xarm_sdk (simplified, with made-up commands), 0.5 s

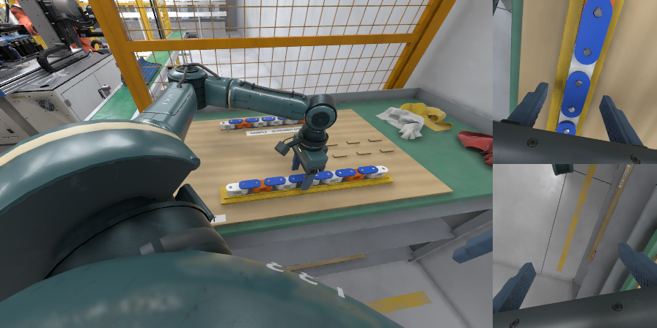R 394 -134 178, 0 0 -100, 0 100 0, 110. L 432 230 68, 1 0 -100, 52 86 1, 69. Base. Head 50 44. Camera 82 63 459, 46 55 -69, 77 -64 0
right.set_servo_cartesian([393.9, -134.2, 177.8, -180.0, -0.1, 179.9])
right.set_gripper_position(850)
left.set_servo_cartesian([432.2, 230.2, 67.6, 179.7, 0.2, 149.0])
left.set_gripper_position(536)
base.move(0.0, 0.0, 0.0)
head.move(50.1, 44.0)

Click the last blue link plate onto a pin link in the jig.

right.set_servo_cartesian([393.9, -134.2, 177.7, -180.0, -0.1, 179.9])
left.set_servo_cartesian([431.1, 231.2, 91.5, 179.7, 0.2, 144.0])
base.move(-0.1, 0.0, 0.0)
